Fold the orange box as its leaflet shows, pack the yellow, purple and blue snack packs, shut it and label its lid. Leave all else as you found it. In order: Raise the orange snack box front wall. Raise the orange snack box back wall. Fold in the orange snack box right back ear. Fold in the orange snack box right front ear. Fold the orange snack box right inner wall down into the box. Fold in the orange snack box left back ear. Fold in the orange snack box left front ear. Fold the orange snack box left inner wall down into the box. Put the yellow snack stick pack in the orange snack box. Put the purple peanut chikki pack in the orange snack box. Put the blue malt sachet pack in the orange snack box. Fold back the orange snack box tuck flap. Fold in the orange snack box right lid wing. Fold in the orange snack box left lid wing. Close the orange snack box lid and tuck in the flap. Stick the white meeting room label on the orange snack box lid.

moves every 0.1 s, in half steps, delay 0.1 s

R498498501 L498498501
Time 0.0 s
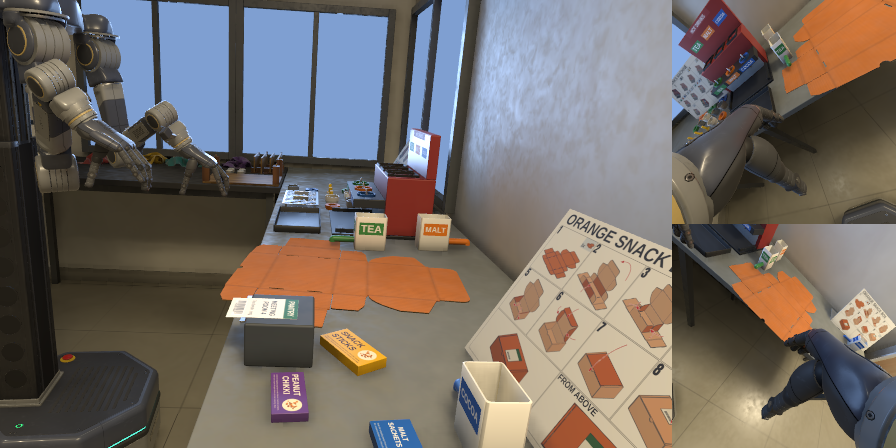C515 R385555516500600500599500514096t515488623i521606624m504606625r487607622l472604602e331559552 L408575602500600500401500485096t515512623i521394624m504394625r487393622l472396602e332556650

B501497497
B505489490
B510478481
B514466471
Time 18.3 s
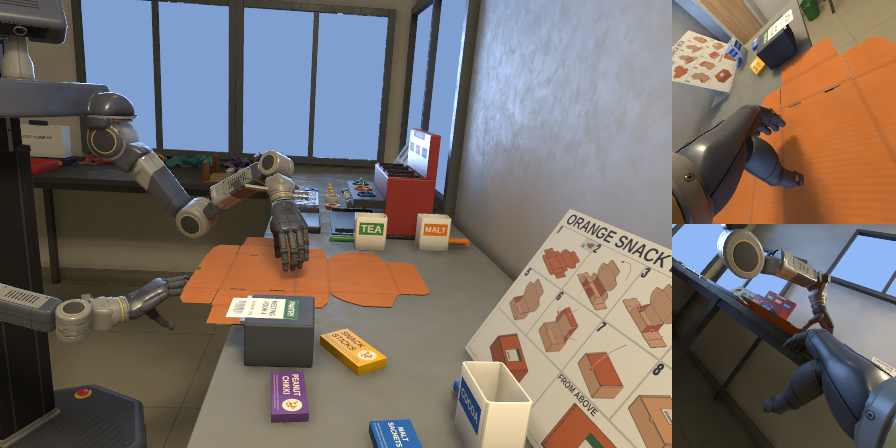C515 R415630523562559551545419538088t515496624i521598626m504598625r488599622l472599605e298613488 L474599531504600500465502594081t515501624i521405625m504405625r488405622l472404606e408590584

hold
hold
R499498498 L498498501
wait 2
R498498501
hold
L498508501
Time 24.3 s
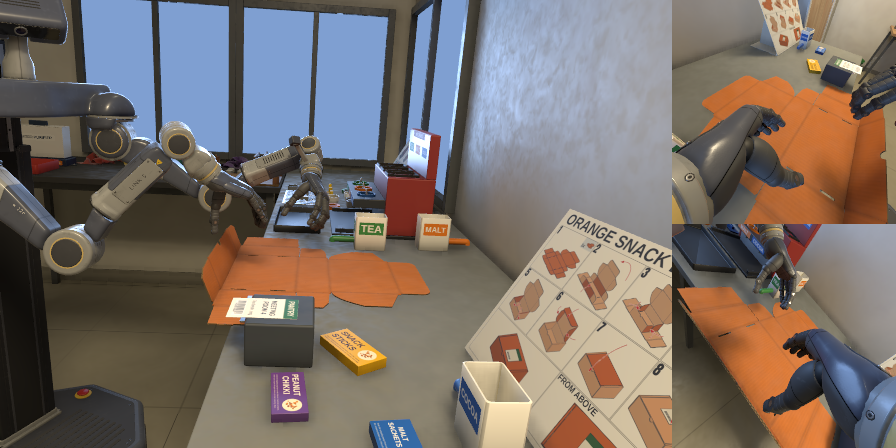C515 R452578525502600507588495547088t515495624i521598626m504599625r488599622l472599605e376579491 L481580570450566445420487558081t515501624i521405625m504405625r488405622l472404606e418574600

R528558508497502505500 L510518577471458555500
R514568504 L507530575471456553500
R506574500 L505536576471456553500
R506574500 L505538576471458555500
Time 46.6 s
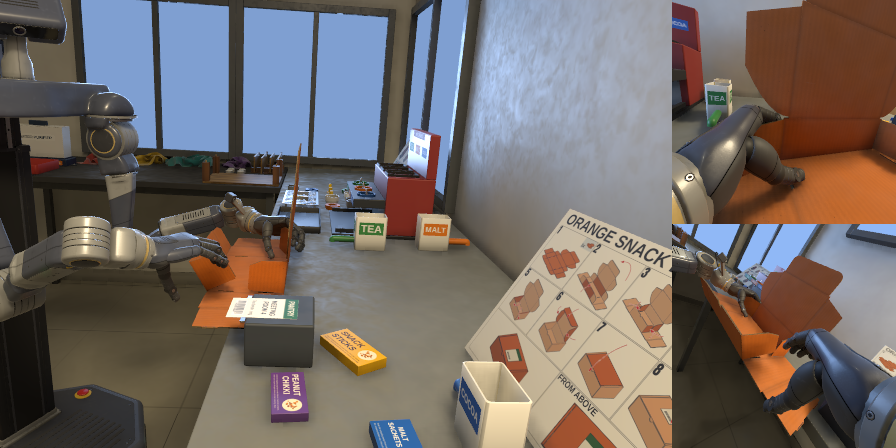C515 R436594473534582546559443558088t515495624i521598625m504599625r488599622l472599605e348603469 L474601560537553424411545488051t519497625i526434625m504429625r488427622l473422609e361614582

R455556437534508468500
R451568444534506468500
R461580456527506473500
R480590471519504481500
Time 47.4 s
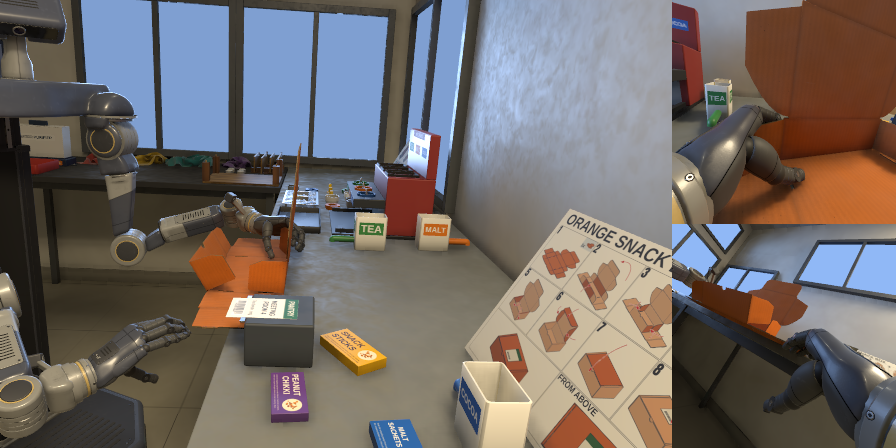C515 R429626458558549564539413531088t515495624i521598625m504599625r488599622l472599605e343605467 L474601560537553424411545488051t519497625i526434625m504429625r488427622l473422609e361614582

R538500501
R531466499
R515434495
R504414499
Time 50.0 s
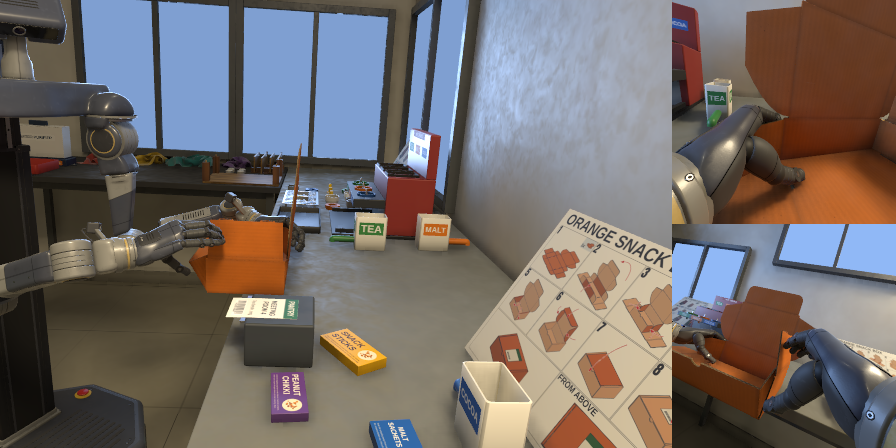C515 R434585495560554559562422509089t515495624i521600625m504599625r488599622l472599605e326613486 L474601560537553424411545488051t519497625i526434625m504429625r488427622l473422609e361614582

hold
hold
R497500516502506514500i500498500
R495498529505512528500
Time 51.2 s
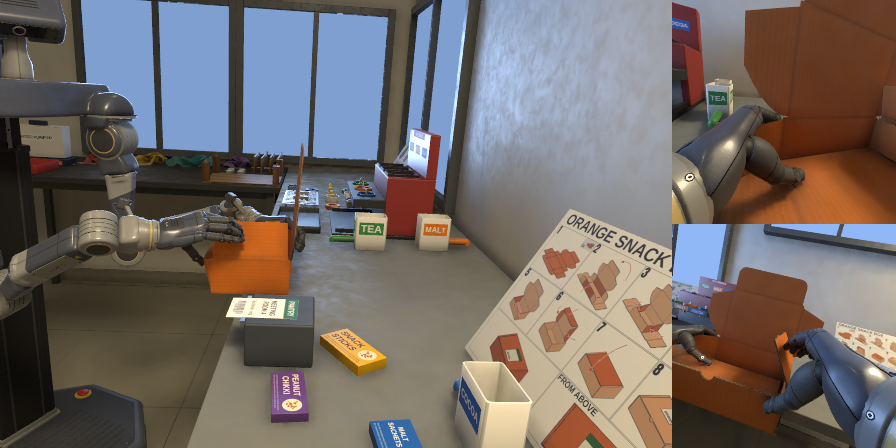C515 R443583503555565553575433505089t515494624i520597625m504599625r488599622l472599605e333612486 L474601560537553424411545488050t519496625i526434625m504429625r488427622l473422609e361614582

R515502527454478515500i502501500
R509506529449478516500t501502501
R507510527449482518500t501503501i502501500
R505512523452488520500i501501500
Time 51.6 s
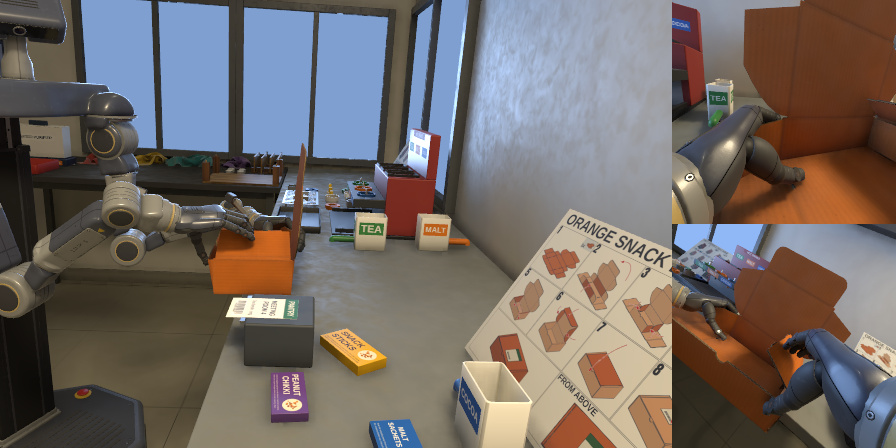C515 R446585507540585534578449536091t515493624i521598625m504599625r488599622l472599605e347606484 L474601560538553424412545488050t519496625i526433625m504429625r488427622l473422609e361614582

R504516520452492520500t501504501 L496510495503502501500
R503518516452494520500e545468511
R502522514453496517500
R500524513454496515500
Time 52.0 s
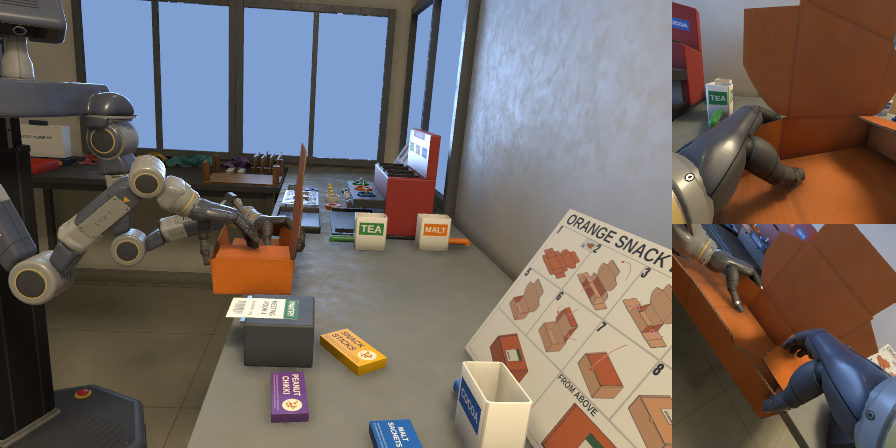C515 R446589510525597503582477553088t516496625i522599625m504599625r488599622l472599605e358599485 L474601560537553424411545488050t519496625i526433625m504429625r488427622l473422609e361614582

R498522507457500511500
R497522505461504508500t500499499i499500500
R497522503464506507500
R498518501470506503500t499498500m501498501
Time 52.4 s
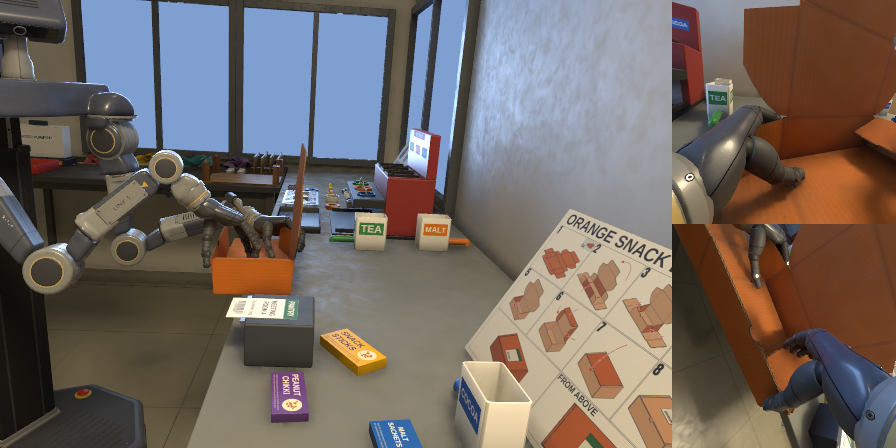C515 R446594511517594469584503555088t516496624i521599625m504600625r488599622l472599605e364594487 L474601560537553424411545488050t519496625i526433625m504429625r488427622l473422609e361614582

R497512499482504502500t499499500
hold
hold
R499500496m500497500
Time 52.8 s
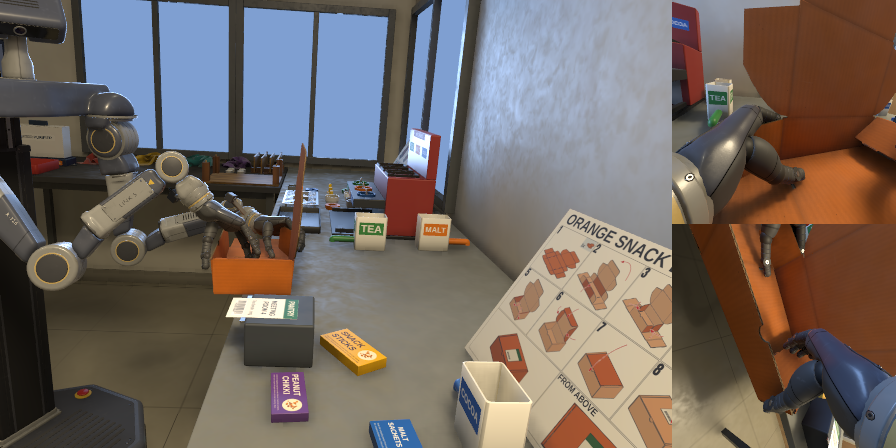C515 R446595511516591462585508553089t515495624i521599625m504599626r488599622l472599605e364594488 L474601560537553424411545488050t519496625i526433625m504429625r488427622l473422609e361614582

R498500494500496500500t500504500i500495500m500496500r500496500l500498501
R492500482499478496500t500505500m500495500r500495500
R487500466499458492500t500505500i500495500m500495500r500495500l500497501
R489498459499448490500t500505500i500495500m500495500r500495500l500496502
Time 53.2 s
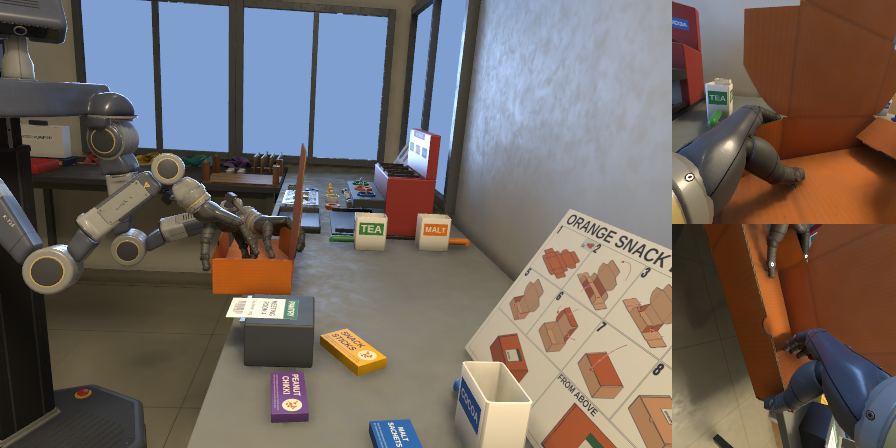C515 R445595508522590463578506562082t515500624i521594625m504598625r488595622l472597606e363595486 L474601560537553424411545488050t519496625i526433625m504429625r488427622l473422609e361614582

R497498463499444490500t500505500i500495500m500495500r500495500l500498501
R510502474496442489500t500505500i500495500m500495500r500495500l500495502
R524502484494442487500t500505500i500494500m500495500r500495500l500496501
R534500489495444485500t500504500i500494500m500495500r500495500l500496501
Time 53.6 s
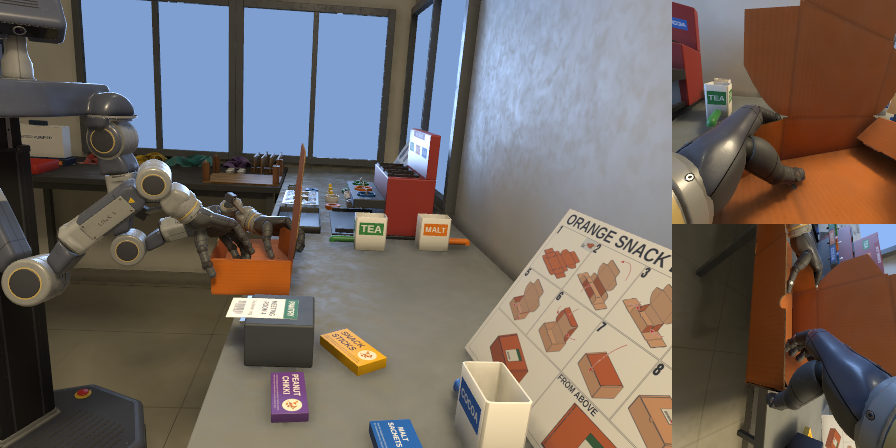C515 R447596503543587475546503589072t515505624i521591625m504592625r488589621l472592608e359598479 L473601560537553424411545489050t519496625i526434625m504429625r488427622l473422609e361614582

R540502494497448484500t500499500i500499500m500495500r500495500l500493501
R544504499500452485500m500495500r500495500l500492501
R547504502501456485500m500495500r500495500
R543504503502462487500m500495500r500495500l500495500
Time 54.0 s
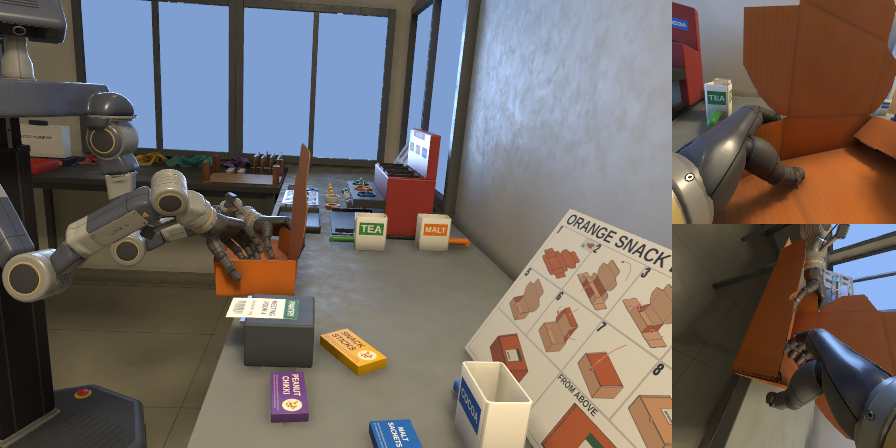C515 R458596503560580497505501600068t515505624i521590625m504585625r488582621l472583609e364592473 L474601560537553424411545488049t519496625i526434625m504429625r488427622l473422609e361614582

R535504504503470489500m500495500r500495500l500496500
R520506504501482491500m500495500r500495500l500496500
R508508504499492496500m500495500r500495500l500496500
R501508504m500495500r500495500l500496500
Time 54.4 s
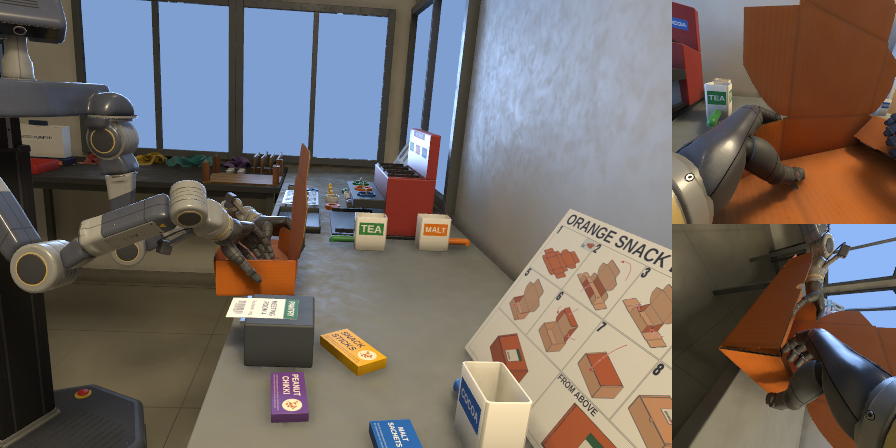C515 R463597504564577507489500599065t515505624i521590625m504580625r488575622l472578609e368588473 L474601560537553424411545488049t519496625i526434625m504429625r488427622l473422609e361614582

R501508504t500504500i500496501m499500500r500504500l500503500
R500510500t500508500i500494501m500500499
R499510496m500501500
R500508494t500507500i500495500m501498500r500499500l500499500
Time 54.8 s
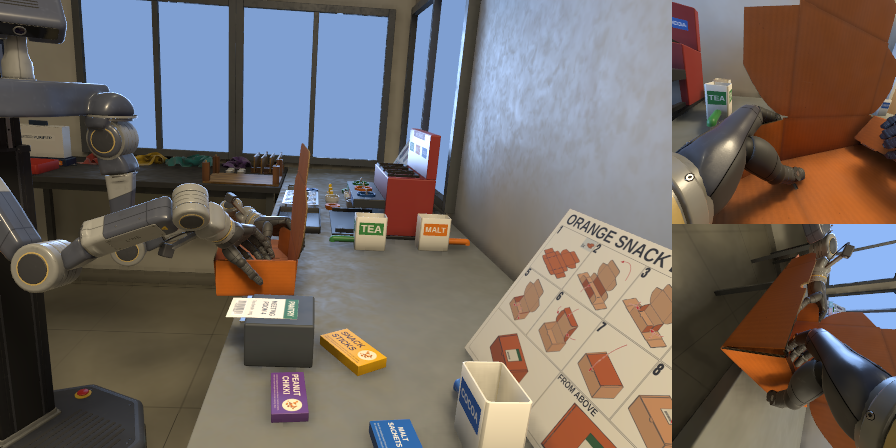C515 R463599504564577507489500599057t515511624i521586626m504579625r488579622l472581609e368588473 L474601560537553424411545488049t519496625i526434625m504429625r488427622l473422609e361614582

R500508494t500505500i500494500m500496501r500497500l500497500
R499510492t500504500i500493500m500496500r500496500l500496500
R499512492t501503500i500492500m500496500r500497500l500497500
Ri500494499l500498500
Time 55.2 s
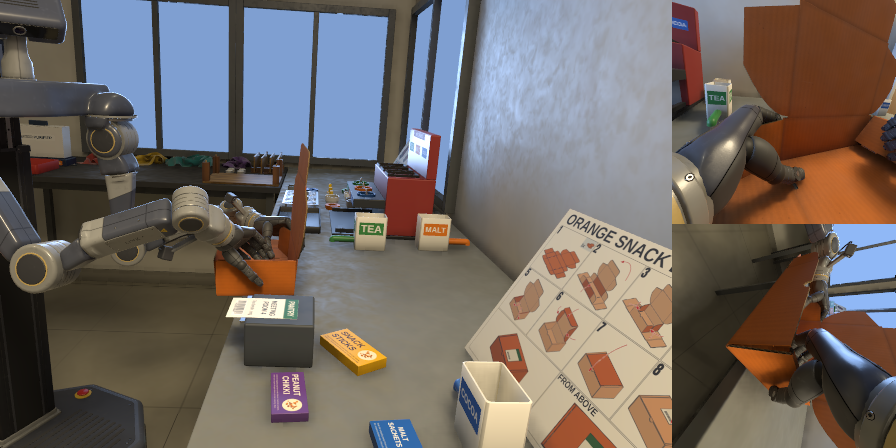C515 R463600503564577507489500599050t515515624i521583626m504576625r488575622l472577609e367588473 L474601560537553424411545488049t519496625i526434625m504429625r488427622l473422609e361614582

Rm500497499
Rt501502500
Ri500498500
R499504498
R499504496502500499500
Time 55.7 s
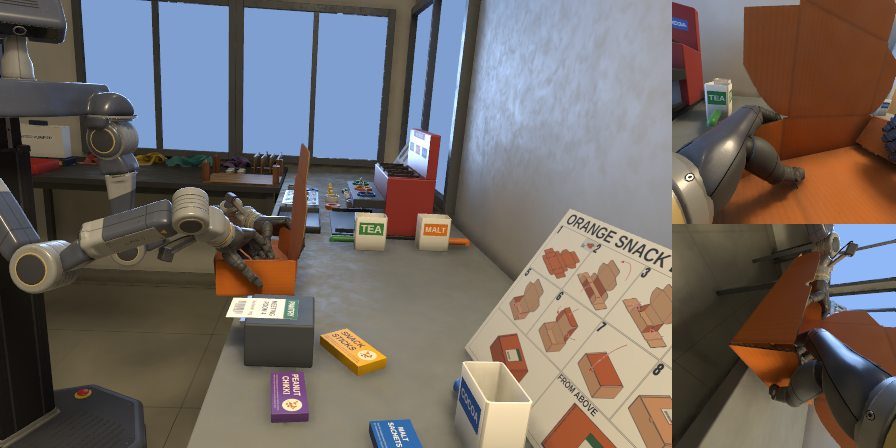C515 R463600503563577507489500599045t515517624i521581625m504574625r488574622l473576609e367588473 L474601560537553424411545488049t519496625i526434625m504429625r488427622l473422609e361614582

R499504492504500499500
R501502489506502498500t500504500i500493500m500494500r500495500l500495500 L497508499
R501500489506502500500
R499498490506500500500t500504499
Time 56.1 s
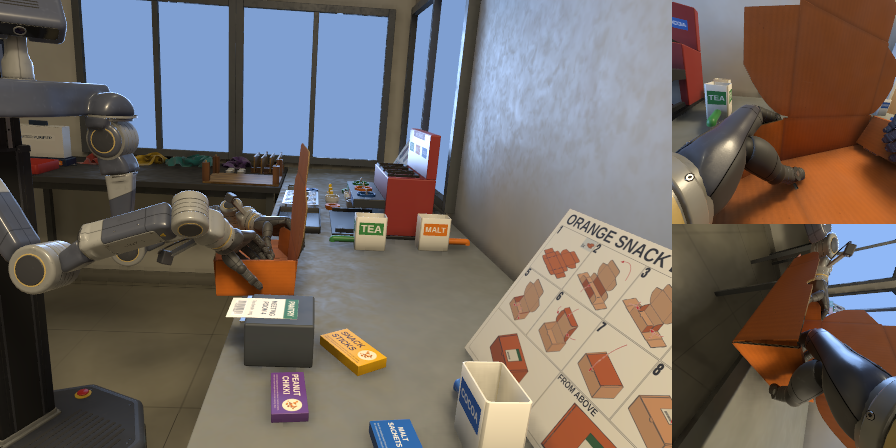C515 R463601502563577509489497599041t516520624i521579625m504573625r488572622l473573609e367589472 L474601560537553424411545489049t519496625i526434625m504429625r488427622l473422609e361614582

R499494490508500499500t500505499i500494499m500494499r500496500l500496500
R501494489510500499500t500505499i500494499m500494499
R500496487508502499500t500505499i500494499m500494499r499497500l500497500
R499496492504502501500t500505499i500494500m500493499r499497500l500498500
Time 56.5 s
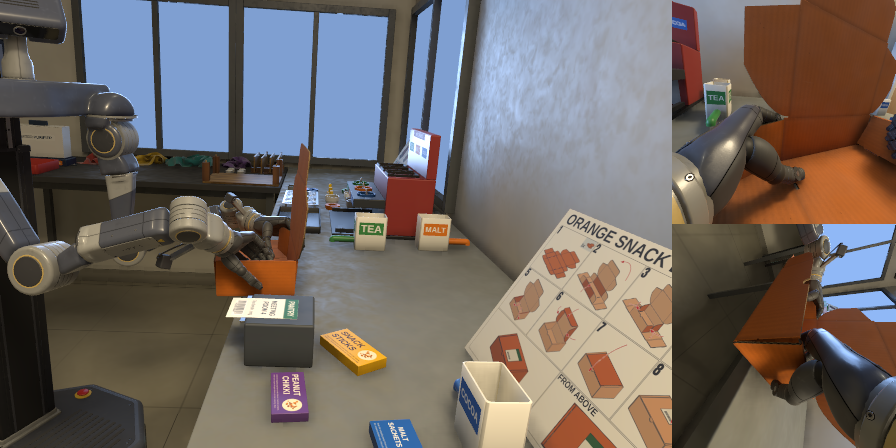C515 R464601500563576514489491599031t516525623i521573625m504570626r488567622l473569609e367589472 L473601560536553424411545489049t519496625i526435625m504429625r488427622l473422609e361614582

Rt500506499i500494499l500498500
Rt500506499i500494499m501493498r500497500l500497500
R498498501t500507499i500494499m501492498r500497500l500497500 L498498501500500500500
Rt500508498i500494499l500497500
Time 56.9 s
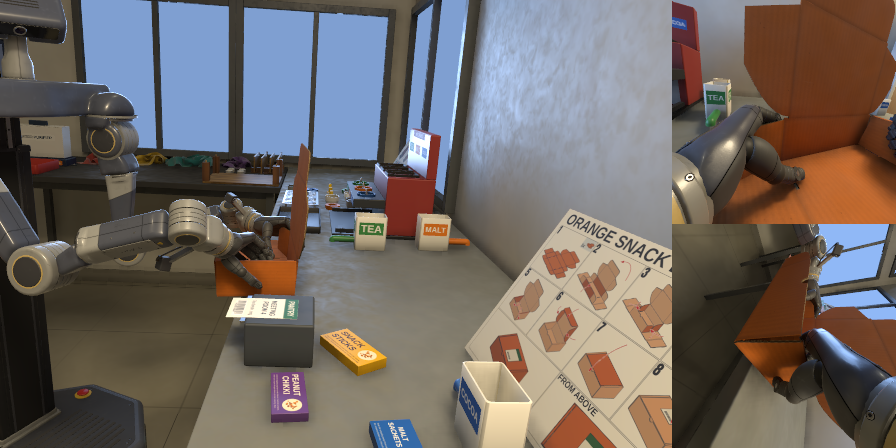C515 R464601500563577514490490599022t516530623i521568624m504566626r487564622l473566609e367589472 L473601559536553423411544489049t519496625i526435625m504429625r488427622l473422609e361614582

R498498501t501509498i500495499m500493498r500497500l500498500
Rt501512497i500495499m500492498r501497499l500498500 Lt496501500
Rt501513497i500494499r501497499
R497498499t501514496i500493499m500492498r501496499l500498500 L498504501
R499498496t502516495i500492498m500491497r500497499l500498500 L500512500502500499500
R498498494502500499500t502518494i499491498m500490497l500498500 L501516502
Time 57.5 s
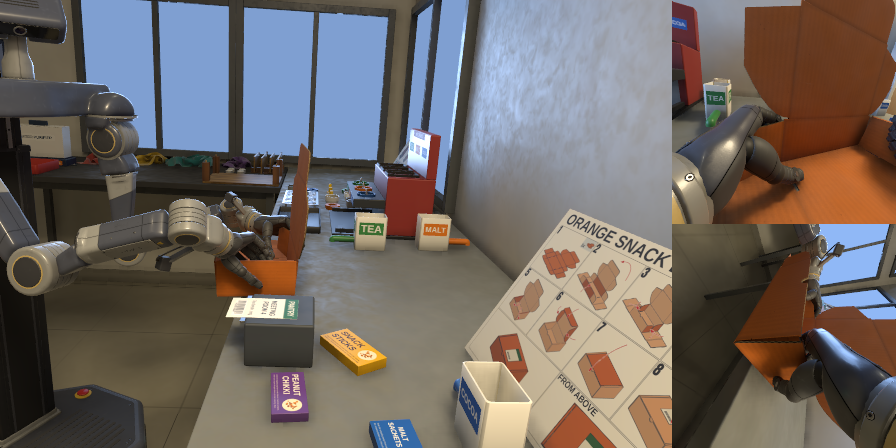C515 R464601500563576514490490599019t516531623i521566625m504564626r488562622l473562609e367589472 L474601560536553423411544489049t518496625i526435624m504429625r488427622l473422609e361614582

Rt502519494m500489497r500496499 L500516500
Rt502520493i499490497m500489496l500499500 Lt492503499i500501500
Rt502522492i500489497m501488495l500499500
hold
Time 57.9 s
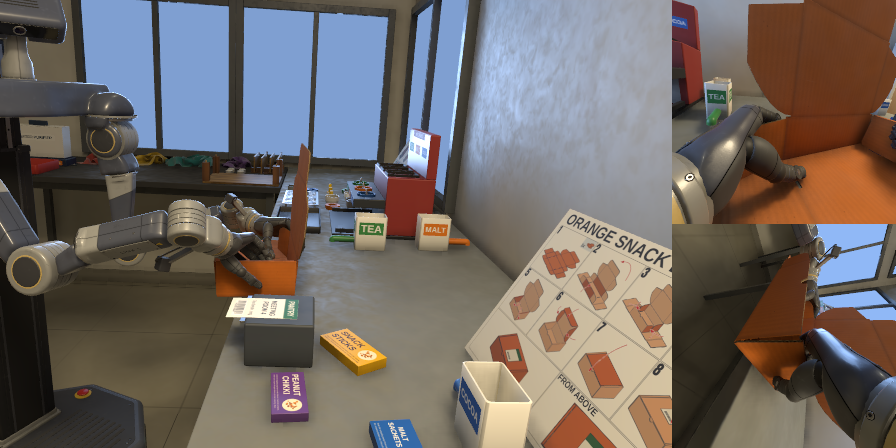C515 R463600499563576515489490599019t516531623i521565625m503564627r487562622l473560609e367589471 L474602560536553423411544489047t521494625i526436624m504429625r488427622l473422609e361614582

Rt501513497i500496501m501494498r500498499l500498500
Rt500515499i500487496m500486494r501487494l504489496
Ri500486495l504489496
Rr501488495l504489496
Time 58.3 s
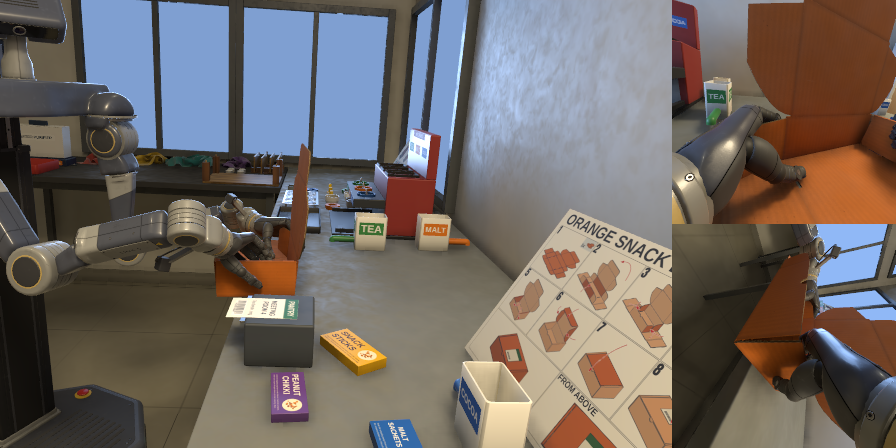C515 R463600500563576515489489599019t515530625i521564625m503562626r487560621l474556608e367589471 L474602560536553423411544489047t522494625i526435625m504429625r488427622l473422609e361614582

Rt501519495i500490496m501490495r501493497l504489495
Rt501521495r501494498
Ri499490497r501495498l505490495
Rm501491496
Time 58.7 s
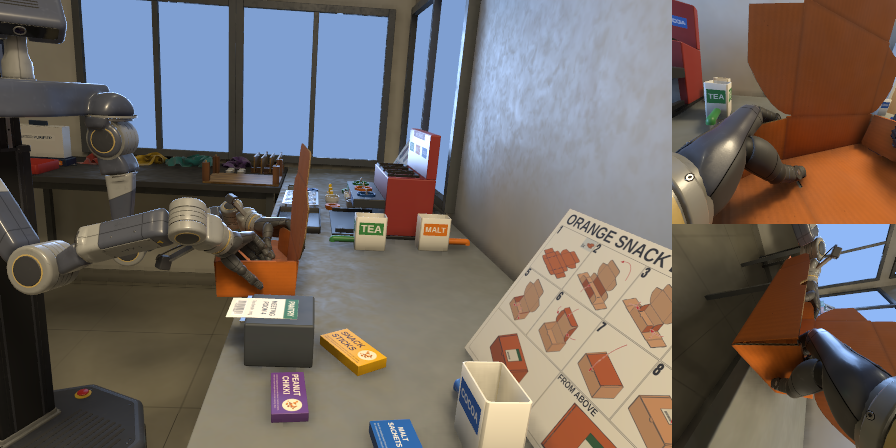C515 R463600500563576514489491599018t515528626i522561624m504560625r487557620l475552607e367588471 L474602560536553423411544488047t522494625i526435625m504429625r488427622l473422609e361614582

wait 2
R499502492506502500500
R499500490511502501500
R500500487513502500500
R501500489513502500500
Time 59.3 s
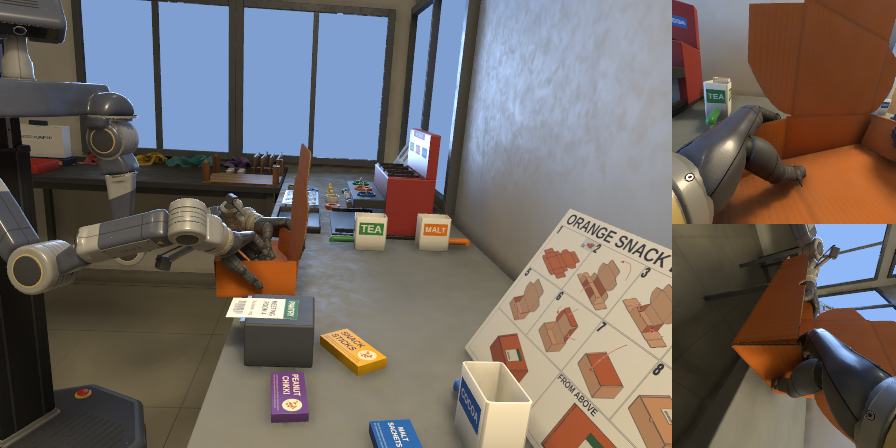C515 R463600500562576516489488599018t515527627i522561624m504559625r488557620l475553607e367588471 L474602560536553423411544488047t522494625i526436625m504429625r488427622l473422609e361614582

R499500492
hold
hold
Rt504534487i499487494m501487493r501487494l503490495
Rt504535487
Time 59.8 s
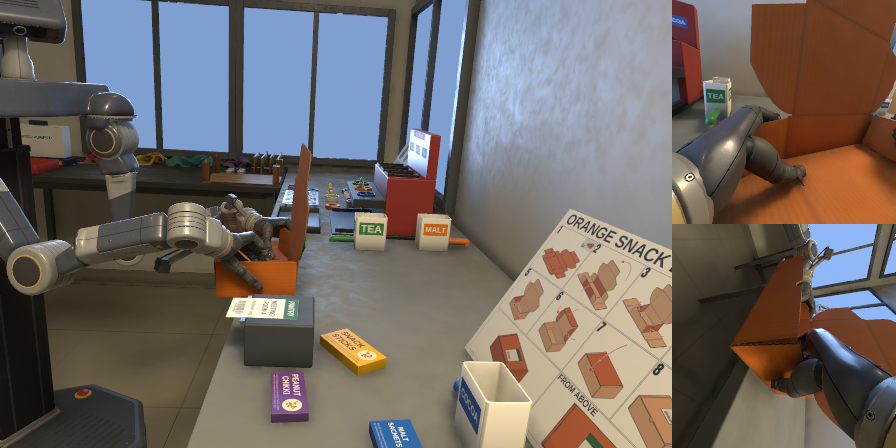C515 R463600499562576519489485598018t515527627i522560624m504559625r488557620l476553608e367588471 L474602559536553423411544488046t522494625i526436625m504429625r488427622l473422609e361614582

Rl504489495
R500500494506502500500i499489496r502489494
hold
hold
